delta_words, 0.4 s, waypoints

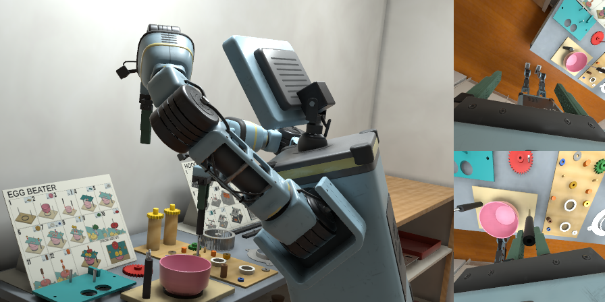R -30 472 1887, -1 100 0, 26 1 97, 21. L -139 212 1436, 0 100 0, 26 0 97, 110. Base. Camera 1544, 1 16 99, 100 -9 0

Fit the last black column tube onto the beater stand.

R down 84 close 21 L right 0 B500500500
